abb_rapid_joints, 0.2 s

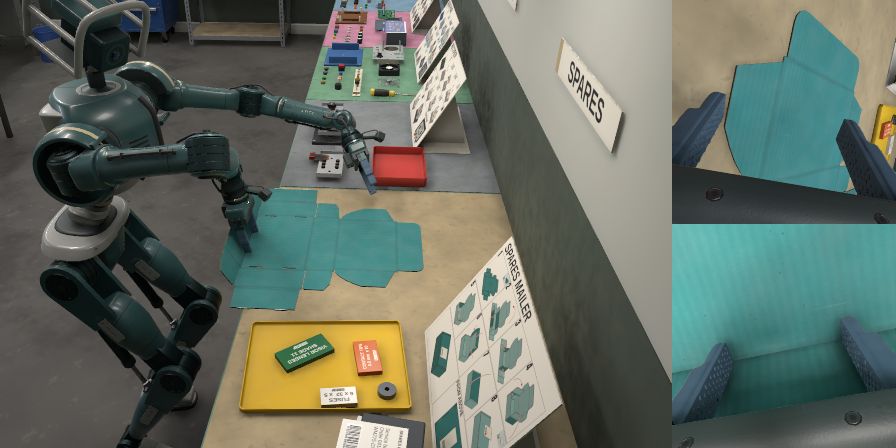R joints 103 9 -122 115 -103 61 -71, 364 -12 19, 20 -1 -98, 0 -100 1, 85. L joints 70 35 -72 54 -68 50 12, 680 191 78, 42 -63 -65, 0 -71 70, 88. Torso joints 350. Base. Camera 691 -1364 944, -6 84 -54, 100 7 0
T_ROB_R: MoveAbsJ [103.1,9.1,-122.5,114.7,-103.4,60.7,-71.5], vmax, fine, tool0;
T_ROB_R: g_MoveTo 85.0;
T_ROB_L: MoveAbsJ [70.1,35.2,-72.0,54.2,-67.9,50.2,11.7], vmax, fine, tool0;
T_ROB_L: g_MoveTo 88.2;
Set_torso [350.5];
Set_base [0.0,0.0,0.0];

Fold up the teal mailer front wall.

T_ROB_R: MoveAbsJ [103.1,9.1,-122.5,114.6,-103.3,60.7,-71.7], vmax, fine, tool0;
T_ROB_L: MoveAbsJ [70.2,35.1,-72.1,54.3,-68.2,50.1,11.9], vmax, fine, tool0;
Set_base [-0.1,0.0,0.0];
